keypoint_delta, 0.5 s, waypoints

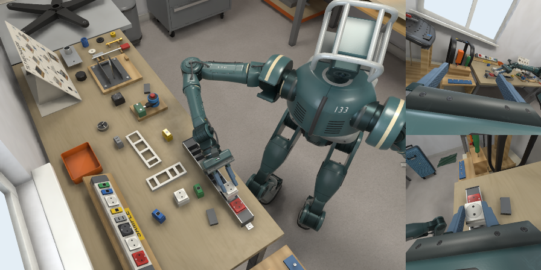R 73 1040 588, 44 54 -71, -85 0 -52, 38. L 631 857 349, -98 7 -20, -21 -15 97, 110. Base. Camera 1893, -2 78 62, 100 2 0

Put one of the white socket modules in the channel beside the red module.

R500528499494500497505500504 L500500500 B500500500
